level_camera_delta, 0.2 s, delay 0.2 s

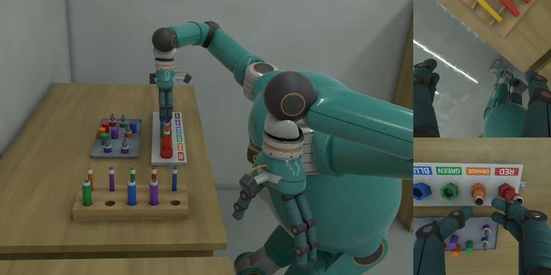R -104 526 1352, 3 100 -4, 16 -5 -99, 27, tips 0 -23 145, 12 22 146, -12 21 146. L 128 438 619, 0 100 0, -65 0 76, 126, tips 0 75 145, 12 -74 147, -12 -74 147. Base. Camera 653, 2 40 91, 100 -5 0

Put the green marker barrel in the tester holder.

R463474407501516501501t500500501i500500501m500501500 L500500500 B500500500
